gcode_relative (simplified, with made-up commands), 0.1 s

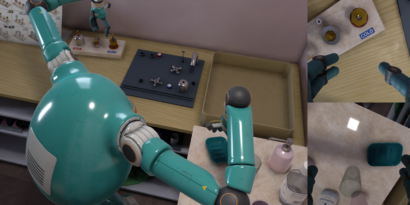R 303 -382 254, 0 1 -100, 50 87 0, 126, tips 0 -75 146, 12 74 147, -12 74 147. L 423 543 179, 0 0 -100, 14 -99 0, 62, tips 0 40 145, 12 -39 147, -12 -39 146. Base. Camera -335 -725 1187, 46 51 -73, 75 -66 1

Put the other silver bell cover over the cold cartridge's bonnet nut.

T2 G91 G1 X7.9 Y-25.3 Z0.1 A0.2 B0.0 C-0.9 S63.1
